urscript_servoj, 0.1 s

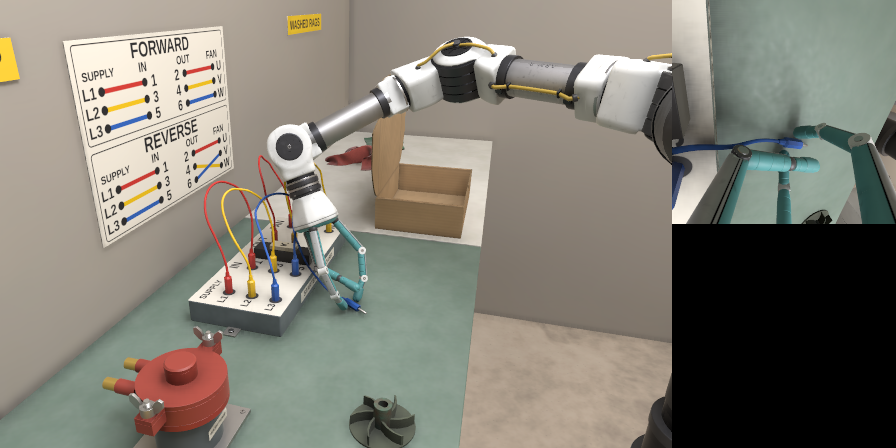R joints 101 35 -122 71 -53 82 49, 534 -147 12, -41 18 -89, -82 36 45, 40, tips 0 39 174, 17 10 199, -18 10 199. Torso joints 289. Base. Camera 313 638 514, 27 -88 -40, -96 -29 0
servoj([1.7655, 0.6028, -2.1311, 1.2352, -0.9258, 1.4255, 0.8552])
rq_move(197)
set_thumb([0.000, 0.039, 0.174])
set_index([0.017, 0.010, 0.199])
set_middle([-0.018, 0.010, 0.199])
set_torso([0.289])
set_base([0.000, 0.000, 0.0000])

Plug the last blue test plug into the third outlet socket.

rq_move(209)
set_thumb([0.000, 0.034, 0.178])
set_index([0.009, 0.005, 0.200])
set_middle([-0.010, 0.005, 0.200])
